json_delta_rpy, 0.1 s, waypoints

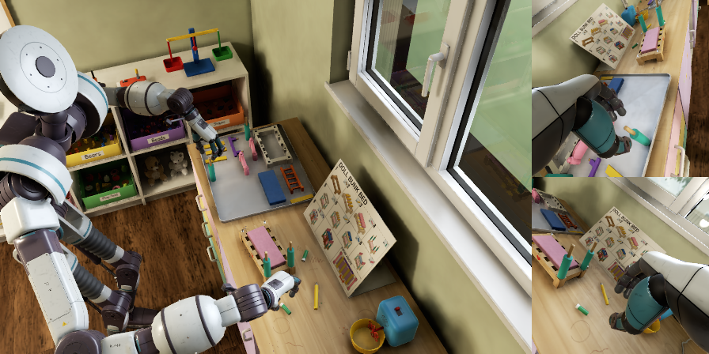R 779 -301 208, 11 14 -98, 61 77 18, 40, tips 22 27 153, 34 88 154, 9 88 154. L 437 407 165, -1 1 -100, -91 41 1, 42, tips 21 -27 153, 34 -89 154, 9 -90 154. Base. Camera 843 -1106 1564, -8 70 -71, 100 6 -5

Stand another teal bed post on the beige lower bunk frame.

{"right": {"position": {"x": -0.1, "y": 0.1, "z": 0.4}, "thumb": {"thumb_x": -0.2, "thumb_y": 0.2, "thumb_z": 0.0}, "index": {"index_x": 0.0, "index_y": 0.1, "index_z": 0.0}, "middle": {"middle_x": -0.2, "middle_y": -0.4, "middle_z": 0.1}}, "left": {"position": {"x": -0.2, "y": -1.0, "z": -10.0}, "rotation": {"roll": 0.0, "pitch": 0.1, "yaw": -0.1}, "grip": 0.36, "thumb": {"thumb_x": -0.2, "thumb_y": 0.1, "thumb_z": 0.0}, "middle": {"middle_x": 0.0, "middle_y": -0.4, "middle_z": 0.0}}, "base": {"forward": -0.2, "left": -0.6, "turn_left": 0.0}}
